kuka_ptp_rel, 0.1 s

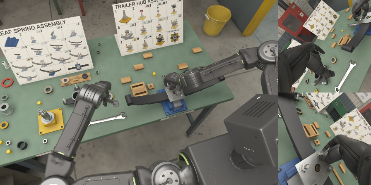R joints 102 26 -115 116 52 -56 82, 483 -1 114, 0 -1 -100, 91 42 0, 5, tips 12 27 104, 13 52 106, 6 37 62, -9 35 55, -18 33 50. L joints 104 85 -93 122 89 -63 14, 452 310 233, 0 0 -100, -90 43 0, 45, tips 13 0 104, 13 -79 106, 6 -37 62, -8 -34 55, -18 -33 50. Torso joints 712. Base. Camera 41 323 988, 45 -17 -88, -30 -95 3

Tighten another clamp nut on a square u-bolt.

R: GRIP(6.4)
R: SET_thumb({thumb_x -0.7, thumb_y -6.2, thumb_z 1.1})
R: SET_index({index_x -0.9, index_y 5.8, index_z 1.0})
L: GRIP(44.8)
